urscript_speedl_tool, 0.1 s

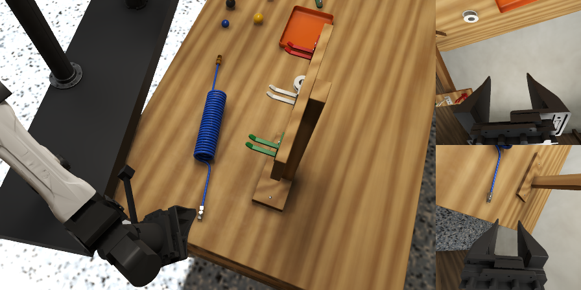R -80 763 225, 66 72 22, 72 -69 9, 40. L 117 667 811, 87 25 -42, 46 -14 87, 75. Camera 890, -1 89 45, 100 2 0

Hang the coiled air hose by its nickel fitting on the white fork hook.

speedl(in_tool([-0.026, -0.034, 0.043, 0.43, 0.25, 0.45]), a=5) # right
rq_move(119) # right
speedl(in_tool([0.000, 0.000, 0.000, 0.00, 0.00, 0.00]), a=5) # left
rq_move(0) # left
